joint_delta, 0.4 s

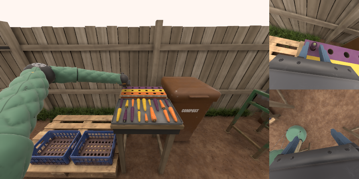R joints 34 126 -26 124 122 -85 13, 426 -606 294, 0 0 -100, 0 -100 0, 110. L joints 106 43 -117 93 -132 55 -98, 999 301 86, 75 16 -64, 21 -98 0, 34. Torso joints 510. Base. Head 12 27. Camera 148 17 499, 87 19 -46, 21 -98 0

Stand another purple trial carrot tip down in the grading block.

L528482515500667555415500 B500500500
